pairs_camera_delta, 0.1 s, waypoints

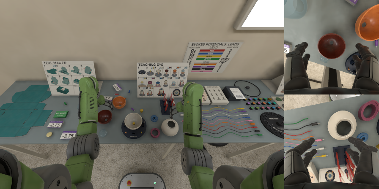R 249 143 743, 0 64 77, -99 -10 8, 88, tips 18 -52 147, 18 52 147, -18 52 147, -18 -52 147. L -282 109 781, -1 65 76, 92 -29 25, 126, tips 19 71 146, 18 -71 147, -18 -71 147, -18 71 146. Base. Head 0 50. Camera 788, 0 -64 -77

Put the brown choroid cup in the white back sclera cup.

R: position x=+1 y=+0 z=+0 rotation rx=+0.1 ry=-0.5 rz=-0.6 grip=+1 thumb thumb_x=+0 thumb_y=+0 thumb_z=+0 index index_x=+0 index_y=+1 index_z=+0 middle middle_x=+0 middle_y=+0 middle_z=+0 ring ring_x=+0 ring_y=+0 ring_z=+0 | L: position x=+5 y=+34 z=+18 rotation rx=+0.0 ry=+0.3 rz=+0.3 grip=-3 thumb thumb_x=+0 thumb_y=-4 thumb_z=+0 index index_x=+0 index_y=+2 index_z=-1 middle middle_x=+0 middle_y=+2 middle_z=-1 ring ring_x=+0 ring_y=-3 ring_z=+0 | base forward=+0 left=+0 turn_left=+0.0 | head pan=-0.1 tilt=+0.0
